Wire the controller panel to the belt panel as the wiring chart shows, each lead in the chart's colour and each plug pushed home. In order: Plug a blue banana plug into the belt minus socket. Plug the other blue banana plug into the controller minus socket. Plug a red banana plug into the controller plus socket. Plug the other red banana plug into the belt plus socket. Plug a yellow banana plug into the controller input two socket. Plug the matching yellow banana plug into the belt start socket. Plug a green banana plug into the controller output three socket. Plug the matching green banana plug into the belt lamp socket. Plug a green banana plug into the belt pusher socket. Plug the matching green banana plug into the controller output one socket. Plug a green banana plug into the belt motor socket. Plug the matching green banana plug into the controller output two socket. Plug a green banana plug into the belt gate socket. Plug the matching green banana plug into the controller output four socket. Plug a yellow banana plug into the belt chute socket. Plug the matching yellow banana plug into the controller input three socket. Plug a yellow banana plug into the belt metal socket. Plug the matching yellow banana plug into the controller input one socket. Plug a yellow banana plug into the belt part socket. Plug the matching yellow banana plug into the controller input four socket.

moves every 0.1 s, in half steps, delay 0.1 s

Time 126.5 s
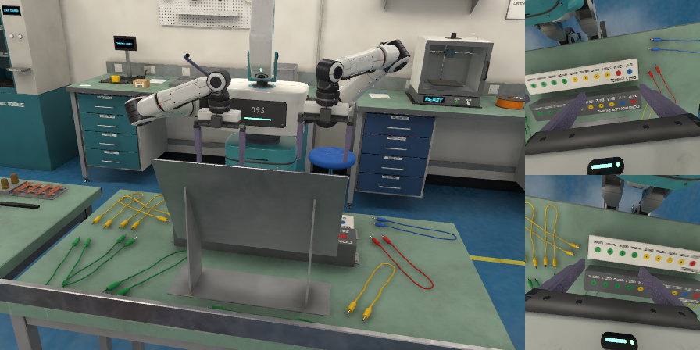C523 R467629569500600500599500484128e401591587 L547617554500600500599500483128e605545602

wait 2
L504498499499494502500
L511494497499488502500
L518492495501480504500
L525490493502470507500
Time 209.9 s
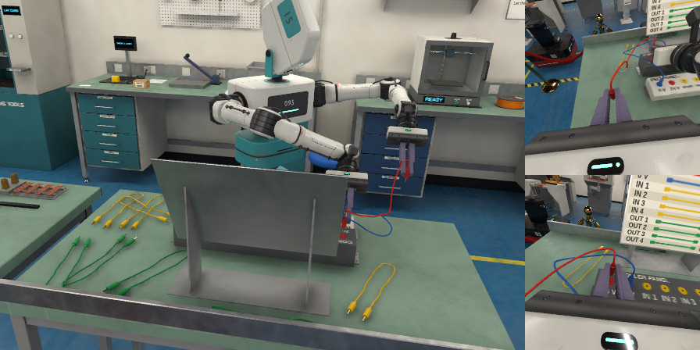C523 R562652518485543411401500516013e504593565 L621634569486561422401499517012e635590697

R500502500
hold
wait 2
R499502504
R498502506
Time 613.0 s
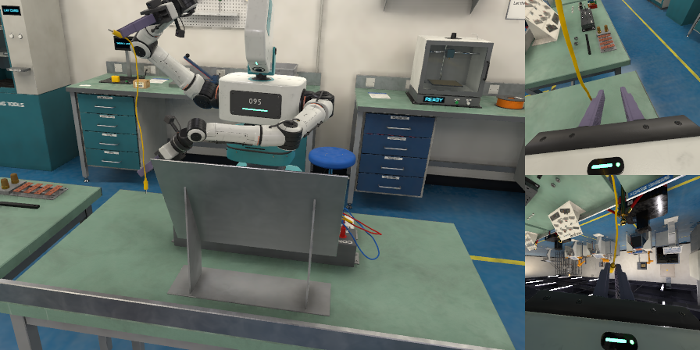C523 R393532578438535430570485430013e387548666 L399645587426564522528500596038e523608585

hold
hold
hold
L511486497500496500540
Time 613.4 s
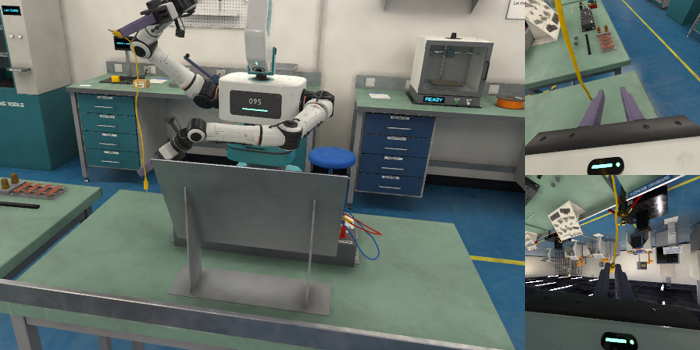C523 R393532578438535430570485430013e387548666 L399645587426564522528500596038e523608585

L523466494500492500540
L541440487501484498540
L556420485501478498540
L565408484499474498540
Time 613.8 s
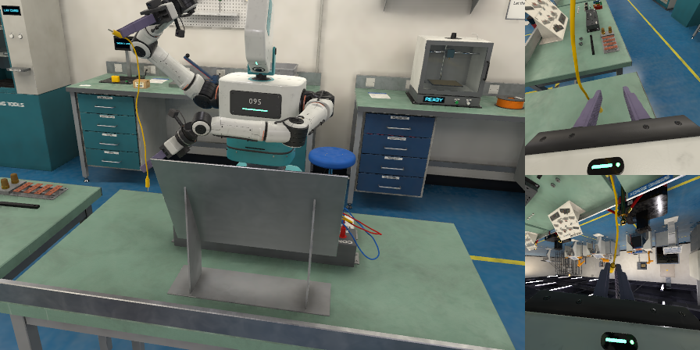C523 R393532577438535430570485430013e387548666 L406635585425564515519500598072e533599580

L567404484501474498529
L567404484500474500500
L561408483500474500500
L534422483500478500500e527438508
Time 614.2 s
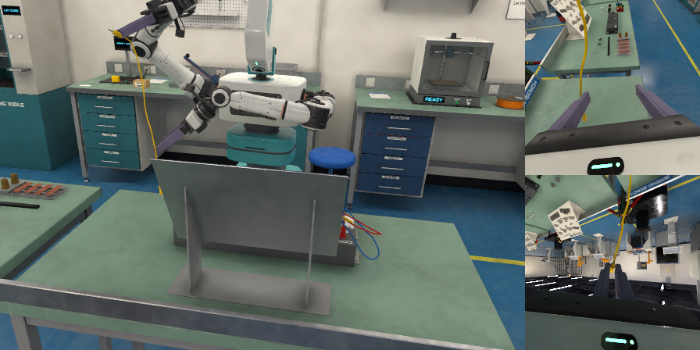C523 R393532578438535430570485430013e387548666 L419617582423564501501500600109e544587578

L498442485500484500500
L451470488
L418488488
L405498491500500500500
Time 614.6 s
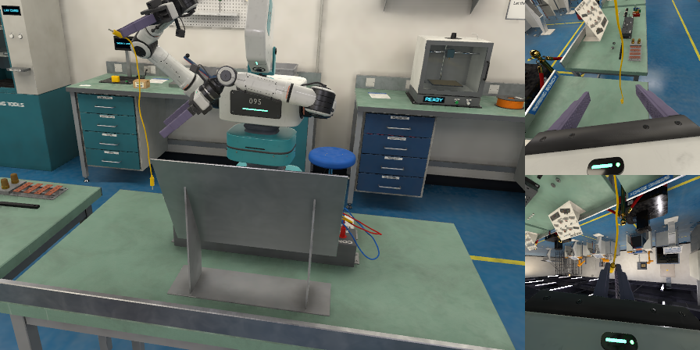C523 R394531578438535430570485430013e387548666 L419604579424564491489500599109e543578580

L407502496500498500460
L429504506499498502460
L455506518499500502460
L478510527
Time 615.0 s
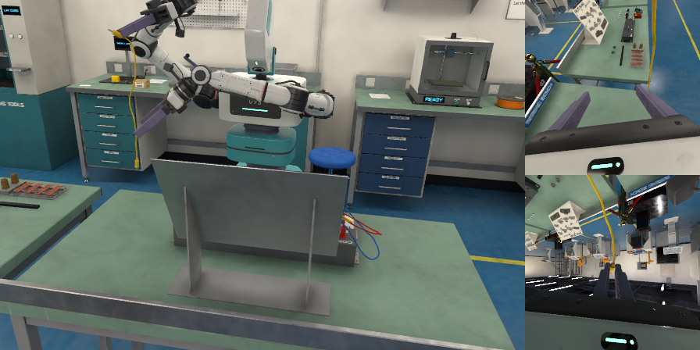C523 R393532578438535430570485430013e387548666 L400604578424565492489500599109e525578587

L490512533499500502460
L496512536500500500460
L499516533500500500460
L498526527500500500460
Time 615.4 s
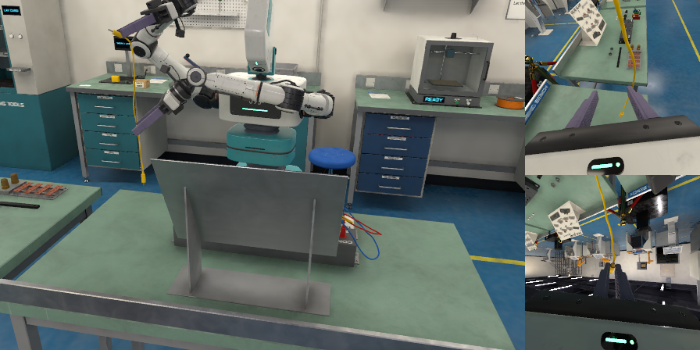C523 R394532578438535430570485430013e387548666 L397606585424564492489499599069e522578588

L501538517500500500470
L502550509
L503554503
L504558501
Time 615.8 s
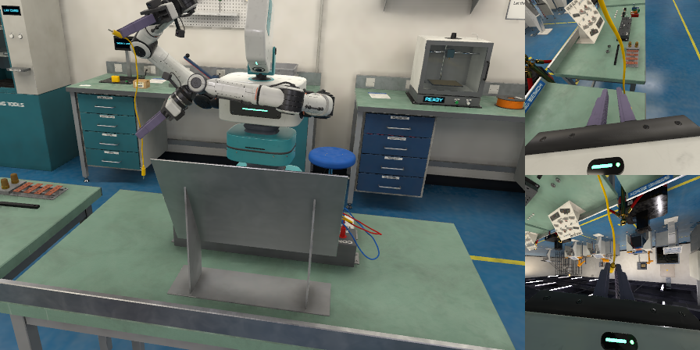C523 R393532578438535430570485430013e387548666 L397616589424564491488500599020e523581587

L504558501
L504556501
L506556500
L506556502
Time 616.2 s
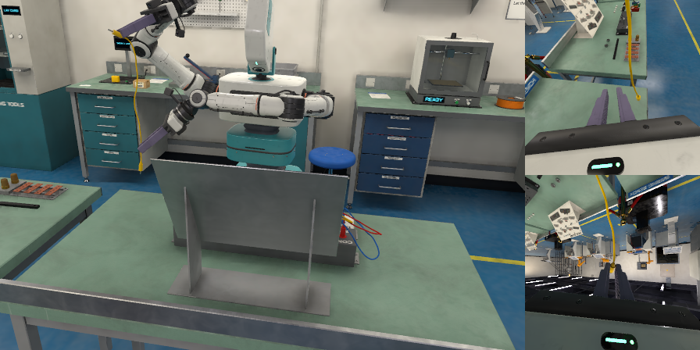C523 R393532578438535430570485430013e387548666 L398627589424564491489500599020e524586585

L504556501500500500518
L504552499
L506546493e503514497
L507534483e503508497
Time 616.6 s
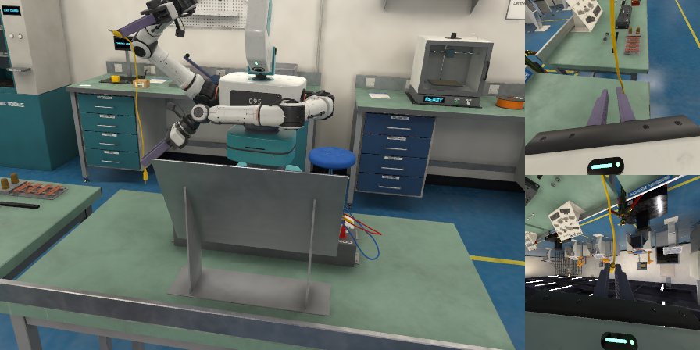C523 R393532578438535430570485430013e387548666 L399639589424564491489500599020e524592584

L507518475e510510495
L507510469
L507506469
L508504473
